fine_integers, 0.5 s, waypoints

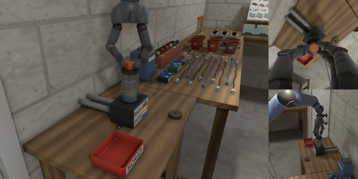R 700 55 210, 1 0 -100, -58 -81 -1, 21, tips 0 -22 176, 15 21 178, -15 21 177. Camera 272 492 398, 61 -67 -42, -73 -68 2
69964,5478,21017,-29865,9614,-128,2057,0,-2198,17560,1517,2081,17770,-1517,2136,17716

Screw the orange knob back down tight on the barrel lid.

69961,5436,21075,-21702,22609,-91,581,0,-309,16780,1517,536,17245,-1517,720,17172
